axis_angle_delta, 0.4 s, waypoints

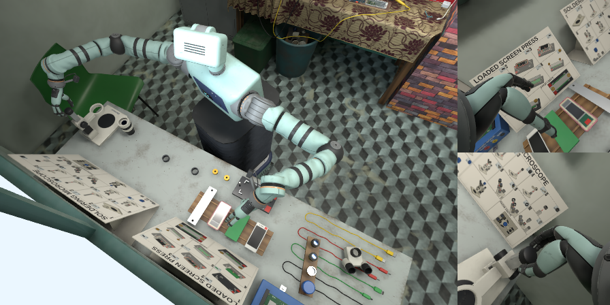R 623 -442 238, 0 -1 -100, 91 42 0, 40, tips 13 13 104, 18 66 105, 3 66 105. L 404 435 229, 5 -31 -95, -99 -10 -2, 81, tips 13 10 103, 18 -89 104, 3 -90 105. Base. Camera 558 625 1159, -29 -37 -89, -72 69 -5

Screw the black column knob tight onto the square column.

right position: 0.2 -0.1 0.0; rotation: 0.00 0.00 1.00 38.5; gripper: 4.1; thumb: 0.0 -0.1 0.0; index: 0.0 0.0 0.0; middle: 0.0 0.0 0.0
left position: 0.0 0.1 -0.1; rotation: 0.03 -0.90 -0.45 0.1
base: 0.0 0.0 0.0
